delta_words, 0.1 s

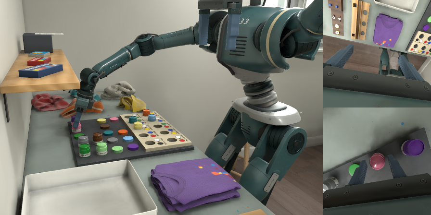R -352 435 1164, -30 95 -5, -16 0 99, 52. L 128 51 693, 0 100 0, -36 0 93, 110. Base. Camera 1213, 1 30 96, 100 -2 0

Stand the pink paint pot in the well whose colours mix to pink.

R down 9 close 20 L right 0 B500500500
